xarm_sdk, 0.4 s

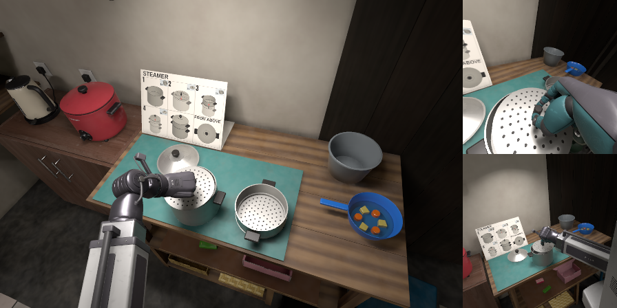R 558 349 188, 27 32 -91, 76 -64 0, 0, tips 15 37 121, 16 64 122, 7 32 70, -8 28 64, -17 31 57. Base. Camera 319 -100 889, 46 45 -77, 63 -77 -7
arm.set_servo_cartesian([557.7, 348.9, 188.3, 180.0, -25.0, 49.8])
arm.set_gripper_position(0)
arm.move_thumb(15.1, 36.6, 120.8)
arm.move_index(16.0, 64.1, 122.3)
arm.move_middle(7.1, 31.9, 70.0)
arm.move_ring(-7.9, 28.3, 64.2)
arm.move_little(-17.1, 31.1, 56.7)
base.move(0.0, 0.0, 0.0)

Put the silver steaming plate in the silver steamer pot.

arm.set_servo_cartesian([565.6, 357.4, 182.8, 180.0, -22.1, 49.6])
arm.move_thumb(16.6, 48.3, 116.3)
arm.move_index(17.2, 52.2, 119.4)
arm.move_middle(7.0, 31.8, 69.8)
arm.move_ring(-8.1, 28.4, 63.2)
arm.move_little(-16.6, 31.1, 57.5)
